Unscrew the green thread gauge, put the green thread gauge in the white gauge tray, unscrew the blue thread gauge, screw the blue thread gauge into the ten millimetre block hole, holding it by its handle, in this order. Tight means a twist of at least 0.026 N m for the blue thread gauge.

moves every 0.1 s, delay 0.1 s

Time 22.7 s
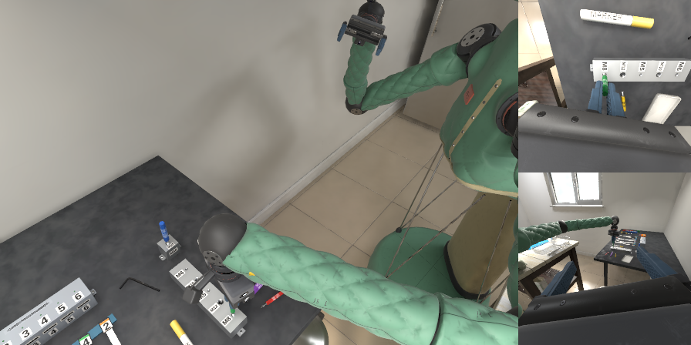C542 R573607507464507407408478534110e615716608 L485677343500600500436500577009e605633304

L501498501499443500500
L501498501500444500500
L501498501500444500500
L501498501500445500500e495500503
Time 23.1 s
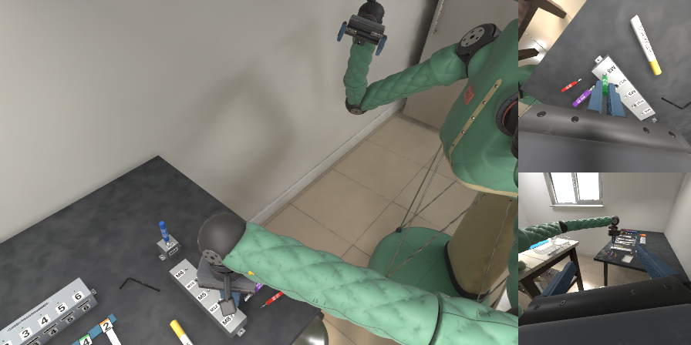C542 R573607507464507407408478534110e614716608 L485676343500600500400500504009e605632304

L501498501500445500500
L502498501500444500500
L502498501500444500500
L501498501500444500500
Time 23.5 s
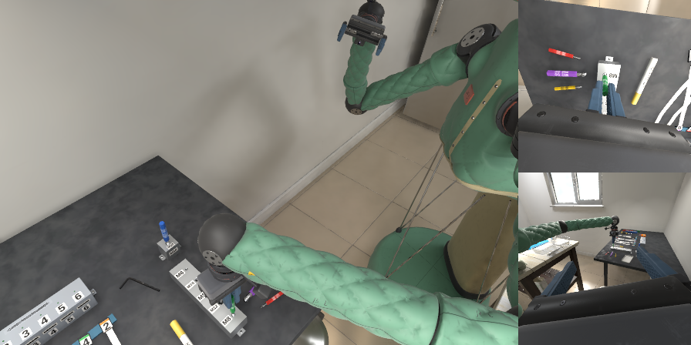C542 R573607507464507407408478534110e614716608 L484676343500600500430500429009e605632304

L501498501500444500500e493501504
L502498501500444500500
L502498501500444500500
L502498501500445500500
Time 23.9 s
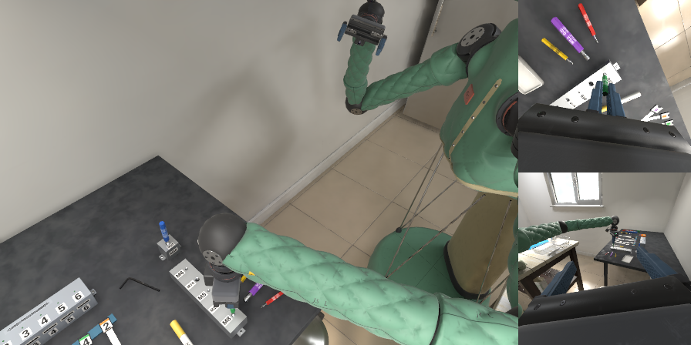C542 R573607507464507407408478534110e615715608 L484676343500600500507500400009e605633304

L502498501500445500500e493503504
L501498502500445500500
L501498502500443500500
L501498502500444500500e493502504
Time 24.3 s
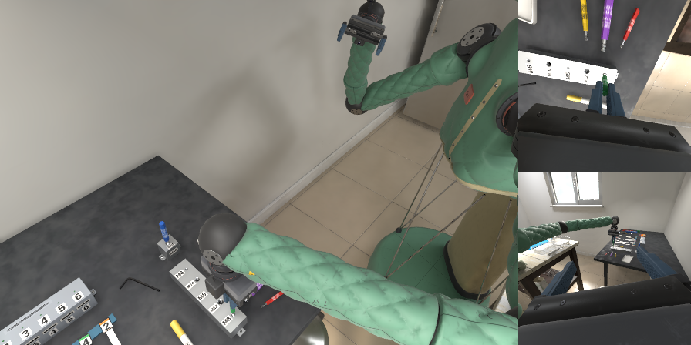C542 R573607507464507407408478534110e615715608 L484676343500600500578500437009e605633304

L502498501500444500500
L502498501500445500500
L501498501500445500500e493502504
L501498502500447500500
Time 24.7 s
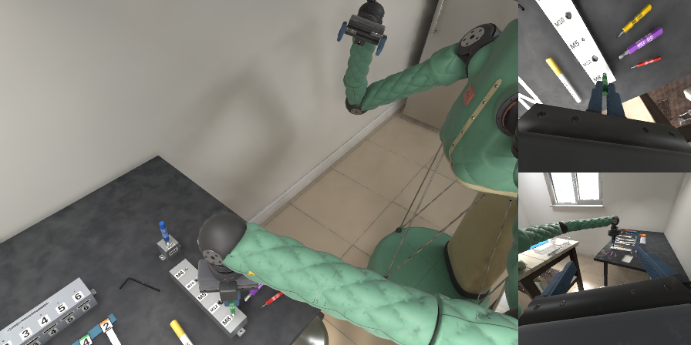C542 R573607507464507407408478534110e615716608 L485676343500600500599500517009e605634304

L501498502500455501500
L501498502500468501500
L501498501500483500500
hold
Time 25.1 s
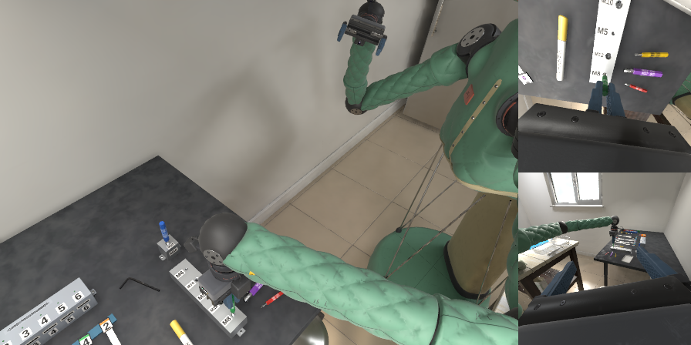C542 R573607507464507407408478534110e614716608 L485676343500600500568500573009e605634304

hold
hold
L501498502500500500511
hold
hold
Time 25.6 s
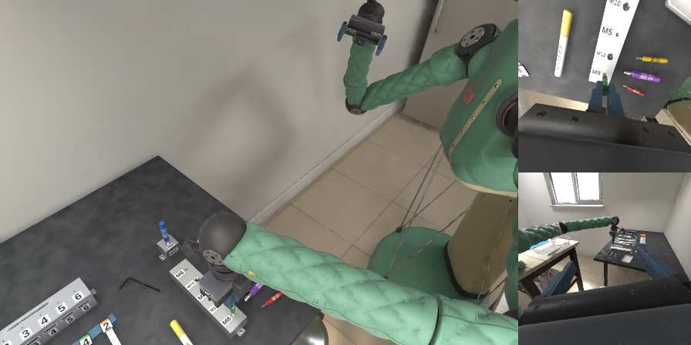C542 R573607507464507407408478534110e614716608 L485676343500600500564500577009e605634304

hold
hold
hold
L501498500500513500500
